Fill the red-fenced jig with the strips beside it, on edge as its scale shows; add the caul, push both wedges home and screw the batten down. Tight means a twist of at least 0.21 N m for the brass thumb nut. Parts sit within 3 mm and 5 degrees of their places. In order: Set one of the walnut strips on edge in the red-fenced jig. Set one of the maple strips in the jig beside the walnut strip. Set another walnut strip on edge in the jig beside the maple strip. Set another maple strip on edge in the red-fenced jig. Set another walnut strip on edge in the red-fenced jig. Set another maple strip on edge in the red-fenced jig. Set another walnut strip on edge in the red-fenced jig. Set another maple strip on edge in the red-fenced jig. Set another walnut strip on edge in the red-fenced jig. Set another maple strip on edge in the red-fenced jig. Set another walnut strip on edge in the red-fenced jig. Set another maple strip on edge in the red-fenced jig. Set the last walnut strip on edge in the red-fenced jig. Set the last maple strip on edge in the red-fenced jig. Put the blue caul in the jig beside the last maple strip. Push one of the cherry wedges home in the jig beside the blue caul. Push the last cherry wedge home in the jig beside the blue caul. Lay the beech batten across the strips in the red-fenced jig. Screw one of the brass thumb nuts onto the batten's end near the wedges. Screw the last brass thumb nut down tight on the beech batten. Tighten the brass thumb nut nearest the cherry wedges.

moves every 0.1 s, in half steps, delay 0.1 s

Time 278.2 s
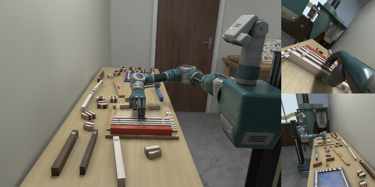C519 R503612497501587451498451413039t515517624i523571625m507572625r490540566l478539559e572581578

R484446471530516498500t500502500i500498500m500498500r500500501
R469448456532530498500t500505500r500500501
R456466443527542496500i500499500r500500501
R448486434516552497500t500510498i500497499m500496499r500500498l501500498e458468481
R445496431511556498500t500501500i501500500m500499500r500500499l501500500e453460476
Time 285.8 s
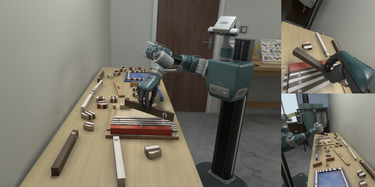C519 R510595488492599491435488425012t515532624i524559626m506560625r490542556l478541551e520551594

B480460530
B482464527
Rt502514495m500495498r500501500 B484468524
B487473520
B489478516
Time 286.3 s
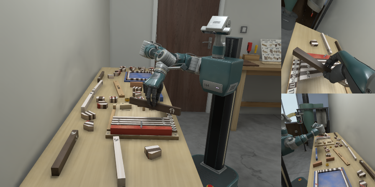C519 R517595499493599490444488418012t515532624i524559626m506560625r490542556l478541551e516551605

B491483512
B494489509
B497494505
hold
hold
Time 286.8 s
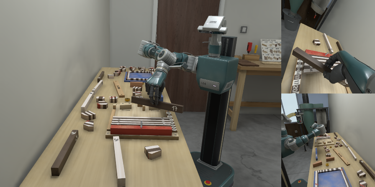C519 R519595503494599490448488416012t515532624i524559626m507560625r490543556l478541551e514551609

hold
hold
R491498508495490503500
R478498516490480505500
R462500525485468508500
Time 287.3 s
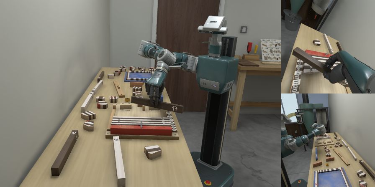C519 R518595503493599488450486414012t515532624i524559626m507560625r490543556l478541551e513552610

R452500530483460507500
R447502533479456506500
R445508530477456505500
R453532526480464504500e485552552
R466556518484472503500
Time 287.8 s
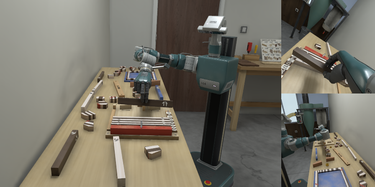C519 R503597511496594467488467406012t515532624i524559626m507560625r490543556l478541551e504566632

R482558509491484501500
R494544504497494501500
R504524501
R504510501
R504502501
